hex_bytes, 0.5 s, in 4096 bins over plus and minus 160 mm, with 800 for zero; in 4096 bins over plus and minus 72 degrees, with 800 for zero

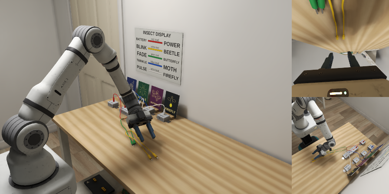R 2 559 903, 39 55 -74, 88 0 47, 47. Base. Camera 1465, 0 37 93, 100 1 0

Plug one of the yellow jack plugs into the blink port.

97E7ABA358567FF837D8A800800800
